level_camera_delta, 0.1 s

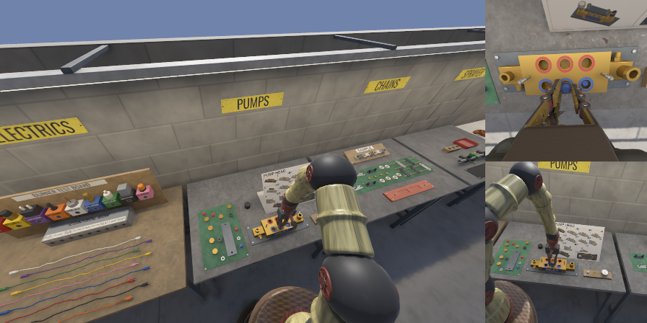R 242 964 452, 0 100 0, 96 0 29, 22. Base. Camera 1057, 0 69 72, 100 0 0

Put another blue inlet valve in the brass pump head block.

R500503500500500500495 B500500500
